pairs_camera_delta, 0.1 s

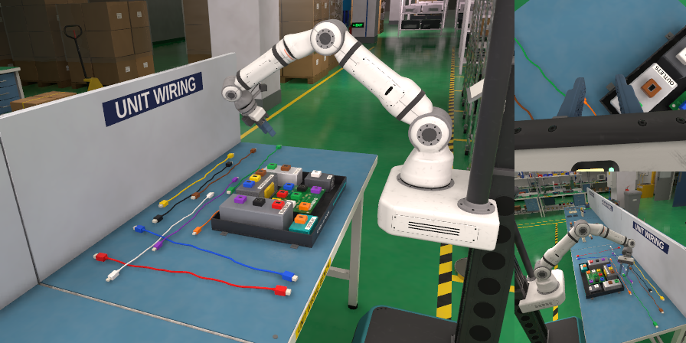R 42 -148 1605, 57 60 57, 51 29 -81, 38. Base. Camera 636, -4 -93 -37

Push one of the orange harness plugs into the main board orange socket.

position x=-34 y=+44 z=+27 rotation rx=+3.3 ry=-6.4 rz=-8.0 | base forward=+0 left=+0 turn_left=+0.0
